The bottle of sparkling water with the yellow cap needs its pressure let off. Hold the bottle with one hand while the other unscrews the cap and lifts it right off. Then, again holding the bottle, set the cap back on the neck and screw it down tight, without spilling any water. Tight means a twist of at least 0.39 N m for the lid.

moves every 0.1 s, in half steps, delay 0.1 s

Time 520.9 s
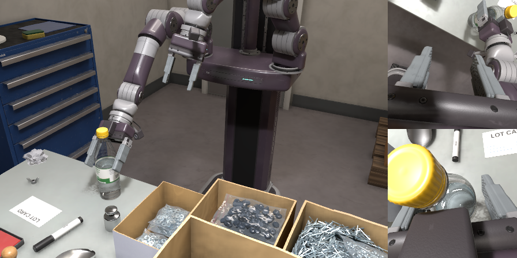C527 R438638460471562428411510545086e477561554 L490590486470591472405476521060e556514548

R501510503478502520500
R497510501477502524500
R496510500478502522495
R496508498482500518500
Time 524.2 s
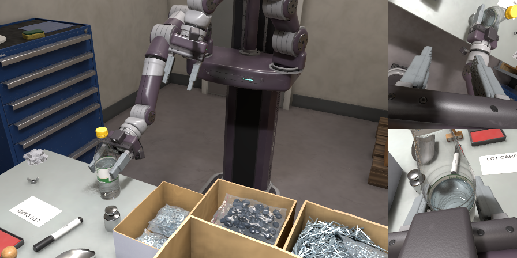C527 R438641459458535416411500545061e480572554 L491590486470591472405476521060e556514548

R501498503500500500505
hold
hold
R509490509496500503500 L487506504501502498500
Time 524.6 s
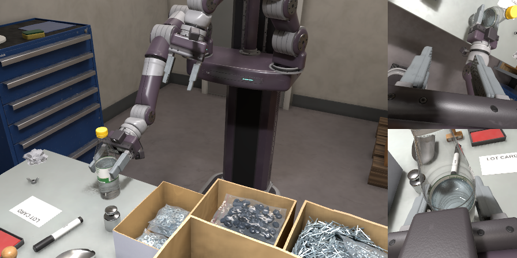C527 R438641460458534416411500545061e480572554 L491590486470591472405476521060e556514548

R519484516494500508500 L470514505501506498500
R528480521488500514500 L456520507501508498500
R537480530485500521500 L448524510501508498500
R544484538483500525500 L445528508500508500500
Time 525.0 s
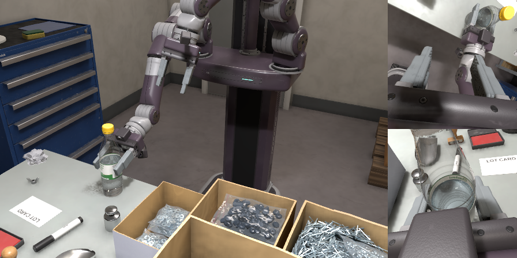C527 R441640463456528415411497545060e482570554 L484593487471592474406477525060e552518546

R547484540481500524500 L447530507500508500500
R543488535482500522500 L453530505500506500500
R537490530484500519500 L461530502502504501500
R529494523488500514500 L472526502502504501500
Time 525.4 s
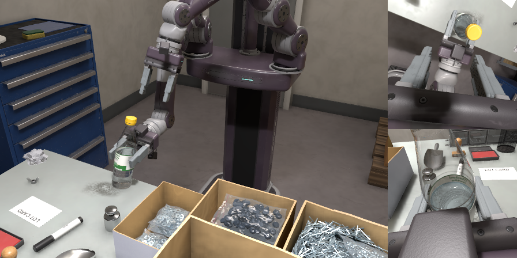C527 R449638470453512412412488546060e487572555 L474599488470593476407478529060e543526543

R520494514493500510500 L485518499500502500500
R510492507495500506500 L496508500
hold
hold
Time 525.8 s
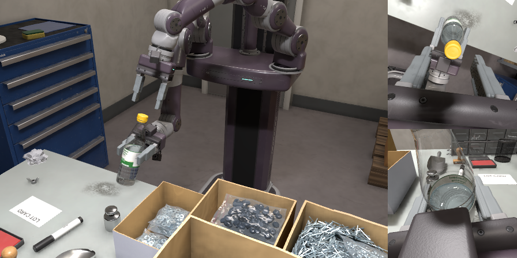C527 R454637474452501412413484547060e490574555 L468604488470593478407478531060e539531541

hold
L499510502500500500495
L495522502
L491530500500500500495
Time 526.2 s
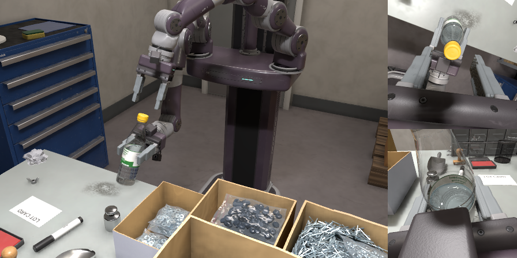C527 R454637474453500412413484547060e490575555 L468605488470593478407478531055e539532541

L492530498
L492526498499500502496
L495522497499500502492
L496514498500500500495
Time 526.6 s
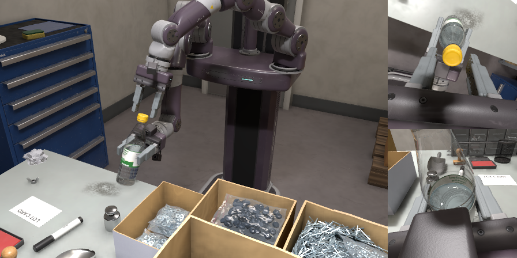C527 R454637474453501412413484547060e490575555 L466612487470593478407478531046e536536540

L500508500
hold
L502498501
L502498501499500502492
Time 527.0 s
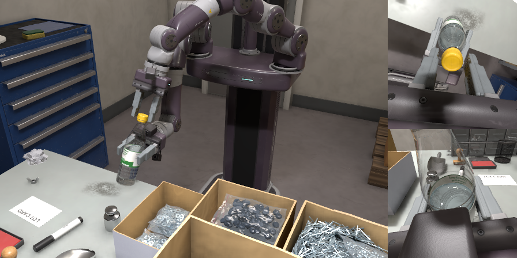C527 R454637474453500412413484547060e490575555 L465615487471593478407478531041e535538539

hold
L504498502500500500492
hold
hold
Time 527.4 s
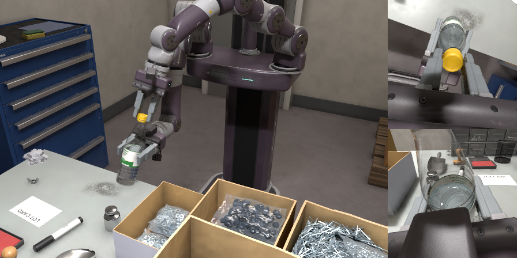C527 R454637474453500412413484547060e490575555 L465615487470593478407478531031e535538539

hold
L501496503504488502492
L501496503508474506500
L501498503514456512500
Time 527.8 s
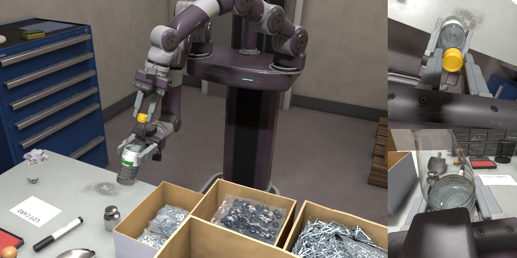C527 R455637474453501412413484546061e490574555 L465615486470593477407477528030e535538539

R500496500499504502505 L503498504521440515500
R500496500 L503496504528420521500
L502496505533404523500
L504496506537398525500
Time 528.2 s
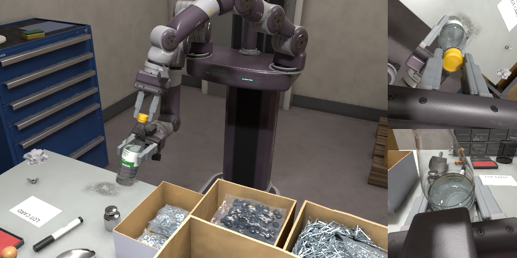C527 R455637474454501411412483545060e489574555 L465614486470592476407466484030e535537539

L504496504535400524500
L503496504535402524500
L502496505535402524500
L502496505535400524500
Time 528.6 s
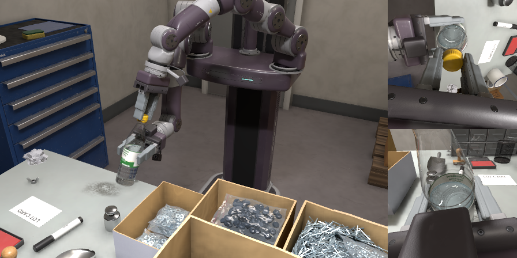C527 R454637474452501412413483547059e490575555 L465614486470592476454464419030e536537539

L502496505535402524500
L502496505534402526500
L504496504534402526500
L503496504534404526500
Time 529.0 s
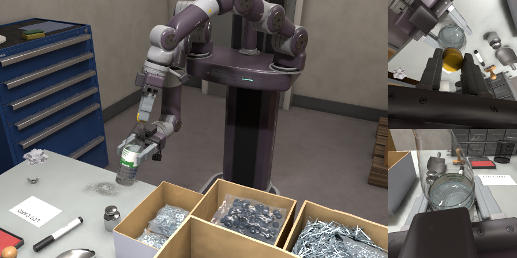C527 R454637474452500412413483547059e490575555 L465614486471593476530485406030e535538540

L502496505536402527500
L502496505534402526500
L502496505534402526500
L503496504534402526500
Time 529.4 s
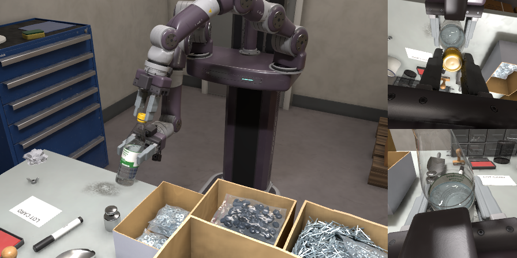C527 R454637474452500412413483547059e490575555 L465614486471593476586515452030e535537540

L503496504534402526500
L503496504534402526500
L502496505534400526500
L502496505534400526500
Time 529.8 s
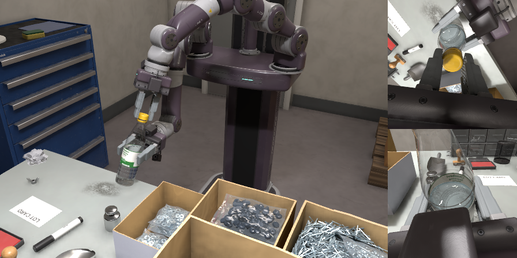C527 R455637474452500412413483547059e490575555 L465614486471593477589535528030e536538539

L503496504532402525500
L503496504532402525500
L503496504532404525500
L503496504526422520500
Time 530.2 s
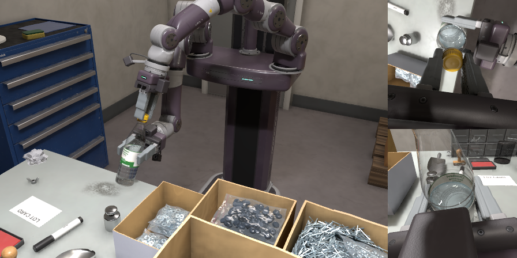C527 R455637474452500412413483547059e490575555 L465614487470593477536533587030e536538539

L503496504518444514500
R502496501500500500500 L503494504510472507500
L504492504
hold
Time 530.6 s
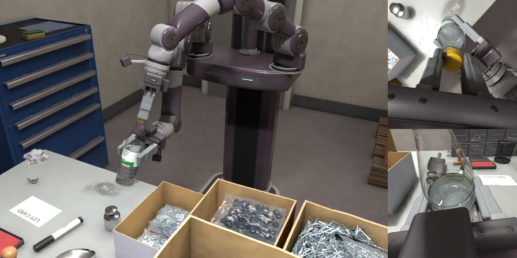C527 R455637474453500412413484547059e490575555 L465613487470593478492521597030e536537540

L504496502500500500500
hold
hold
L504490504
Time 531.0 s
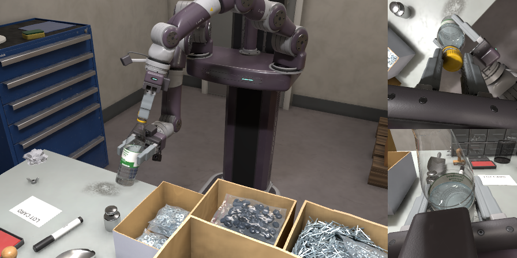C527 R455637474452500412413483547059e490575555 L466613487470593478492521598030e536537540

L508482506
L511468510
L514458512
L516454513
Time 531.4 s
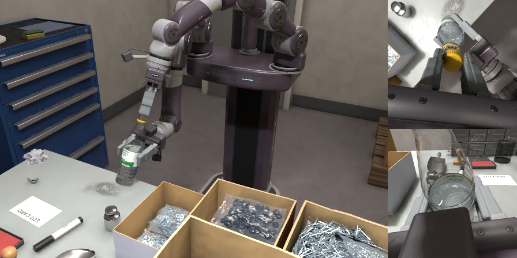C527 R454637474452500412413483547059e490575555 L467609488470593478492521597030e538534541

L517458511
L513470509
L508480506
L504488504
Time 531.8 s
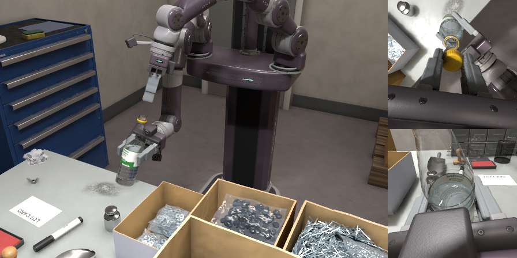C527 R455637474452500412413483547059e490575555 L470601490470593478492521597030e541528543

hold
L502498501
hold
L502500501
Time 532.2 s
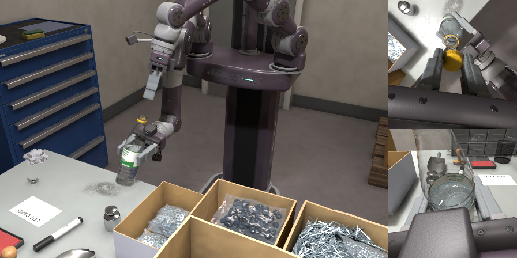C527 R455637474452500412413483547059e490575555 L470600490470593478492521598030e541528543

L498508499
L494520495
L488532492
L487540491
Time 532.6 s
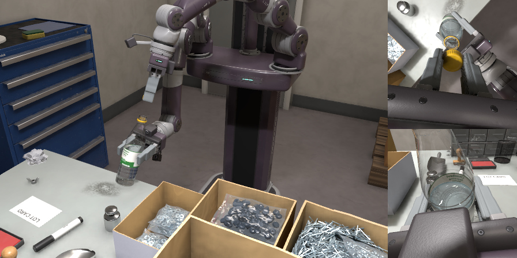C527 R455637474452500412413483547059e490575555 L469601490470593478492521598030e540530543

L488534492
L492526494
L497516496
L500508500
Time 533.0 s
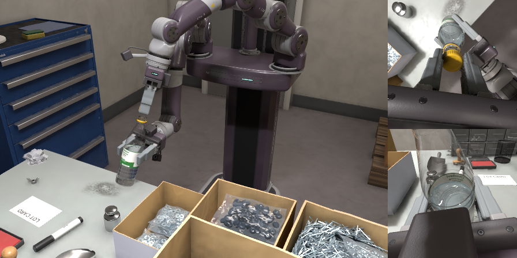C527 R454637474452500412413484547059e490575555 L466610487470593478492521598030e537535540

hold
hold
hold
L502500501
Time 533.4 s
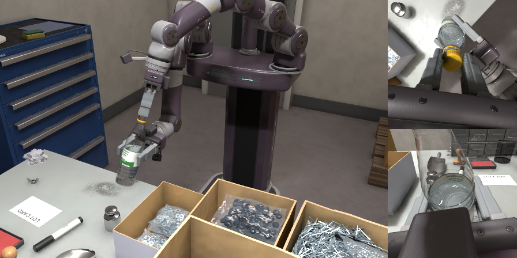C527 R455637474452500412413483547059e490575555 L466611487470593478492521598030e537536540

hold
L502500501
L502500501
L502502501
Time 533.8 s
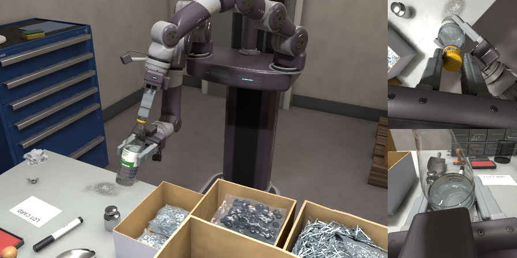C527 R455637474452500412413483547059e490575555 L466612487470593478492521598030e536536540

L502502501
L500502500
L499502502
L499504502
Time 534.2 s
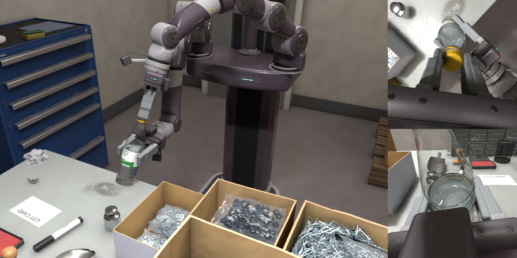C527 R455637474452500412413483547059e490575555 L466613487470593478492521598030e536537539

L500504500
L502502501
L502500501
hold
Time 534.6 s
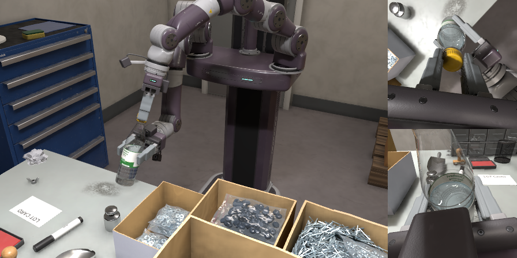C527 R454637474452500412413484547059e490575555 L465614486470593478492521597030e536538539

hold
L501498503493520496500
L501498503485544490500
L502498501477568484500
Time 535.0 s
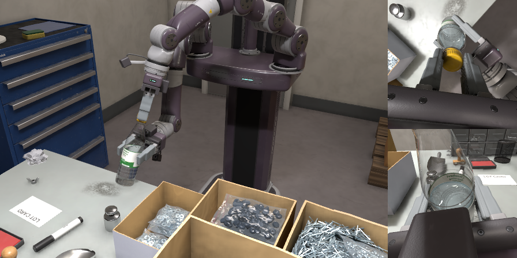C527 R454637474452500412413484547059e490575555 L465614486470593478498523597030e536538539

L502500501472586479500
L502500501471596478500
L501498503469598477500
L501498503469598477500
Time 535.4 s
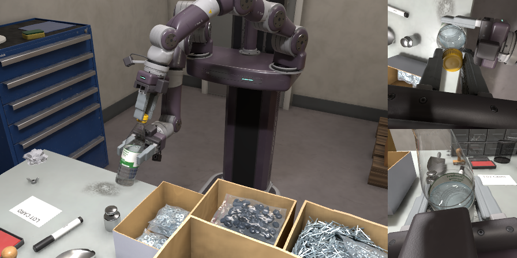C527 R454637474452500412413483547059e490575555 L465614486471593478557536574030e535538539

L501498503469596477500
L501498503471596478500
L501498503471598478500
L501498503471598478500
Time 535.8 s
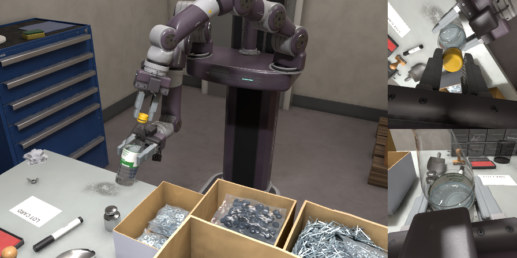C527 R454637474452500412413483547059e490575555 L465614486471593477593533517030e535538539

L501498503471598478500
L499498502471596478500
L499498502471596478500
L501500503471598478500
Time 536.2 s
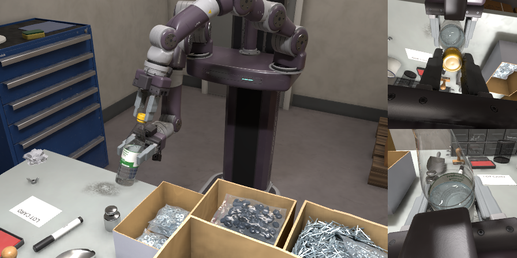C527 R454637474452501412413483547059e490575555 L465614486471593477576508436030e535539539

L501500503471600478500
L501500503471598478500
L501498503471596478500
L501498503471596477500
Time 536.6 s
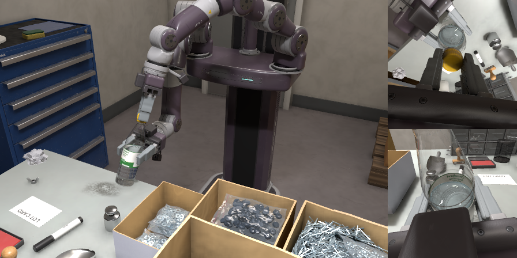C527 R454637474452501412413483547059e490575555 L465615486471593477521482404030e535539539

L501500503471598477500
L501500503471598477500
L503500504471596477500
L503500504476582481500
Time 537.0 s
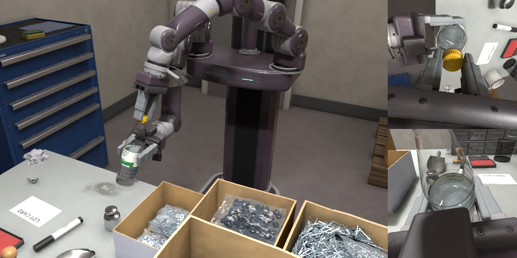C527 R454637474452501412413484547059e490574555 L465615486470593477441463428030e535539539

L503500504481566484500
L503500504484550487500
L503500504488540489500
L503500504491532491500
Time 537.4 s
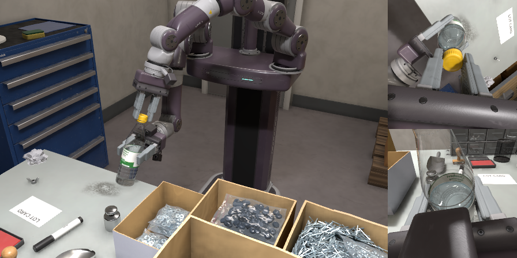C527 R454637474452501412413484548059e490575555 L465615486470592477411464473030e536538539

L503500504495524493500
hold
L503500504499506497500
hold
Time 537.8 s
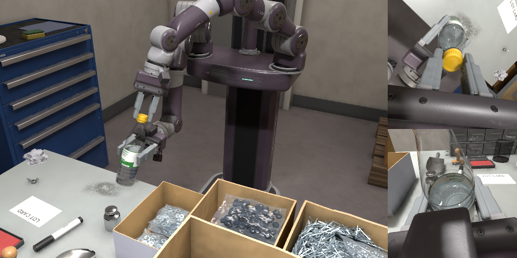C527 R454637474451500413414485548059e490575554 L465615486470592477406466489030e536539539

hold
L504500502499504497522
hold
hold
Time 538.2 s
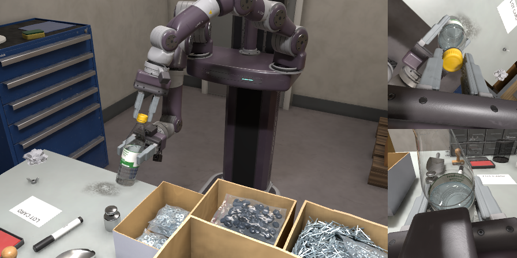C527 R454637474451500413414485548059e490575554 L465615486470592477406467489033e536539539

hold
L505488503500502500503
L514472507
R493496496501500498500 L527456509500500500503
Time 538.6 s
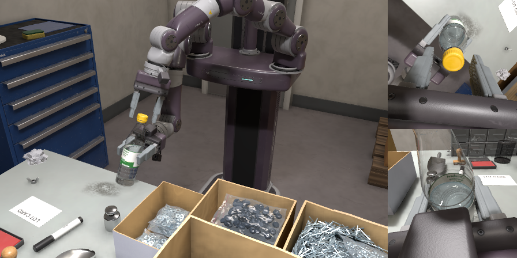C527 R454637474452500412413483547059e490575555 L465614486470593478406468491055e536538539

R480496486504500496500 L540444509
R465498476507500490500 L555438506498500499503
R449500468509500487500 L568434503496498500500
R440500463513500484500 L576434500496498500503
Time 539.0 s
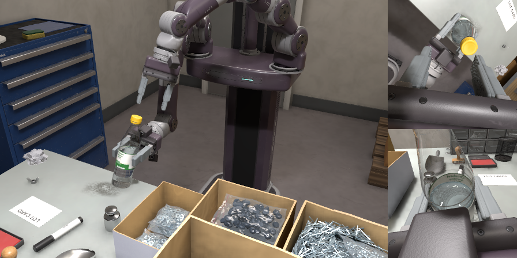C527 R450637471453505412413486546059e487574555 L473603488470593477406467491061e543528542

R435500460514500482500 L581438499495498497500
R433502459514500482500 L579446495495498497503
R432504457514500482500 L570454495496498498500
R438502462514500482500 L554466496498498499503
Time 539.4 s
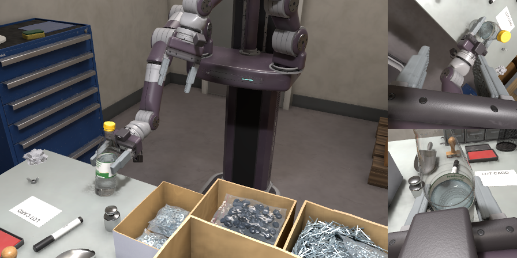C527 R436638461454519413411492545059e480575554 L490590487470591472406467491067e556515548

R446504468512502486500 L539476498498498499500
R458504477508502488500 L525484499
R472504484505500491500
R484504492503500495500
